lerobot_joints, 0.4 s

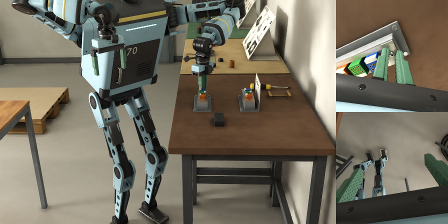R joints 2 127 29 121 123 -77 42, 380 -322 278, 0 0 -100, 0 -100 0, 110. L joints 125 45 -122 132 83 -67 -87, 349 194 60, 0 0 -100, -15 99 0, 13. Torso joints 457. Base. Camera 1717 -1111 758, -72 57 -40, 63 77 -3
{"right_j1.pos": 1.9, "right_j2.pos": 127.4, "right_j3.pos": 28.7, "right_j4.pos": 120.7, "right_j5.pos": 123.4, "right_j6.pos": -77.2, "right_j7.pos": 42.3, "right_grip.pos": 100, "left_j1.pos": 124.9, "left_j2.pos": 45.4, "left_j3.pos": -122.5, "left_j4.pos": 131.6, "left_j5.pos": 83.1, "left_j6.pos": -66.9, "left_j7.pos": -86.8, "left_grip.pos": 12, "t1.pos": 456.5, "forward.pos": 0.0, "left.pos": 0.0, "turn_left.pos": 0.0}

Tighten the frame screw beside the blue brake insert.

{"right_j1.pos": 1.9, "right_j2.pos": 127.4, "right_j3.pos": 28.8, "right_j4.pos": 120.7, "right_j5.pos": 123.5, "right_j6.pos": -77.2, "right_j7.pos": 42.3, "right_grip.pos": 100, "left_j1.pos": 123.2, "left_j2.pos": 46.2, "left_j3.pos": -120.6, "left_j4.pos": 131.4, "left_j5.pos": 82.9, "left_j6.pos": -68.3, "left_j7.pos": -32.5, "left_grip.pos": 12, "t1.pos": 456.3, "forward.pos": 0.0, "left.pos": -0.2, "turn_left.pos": 0.0}
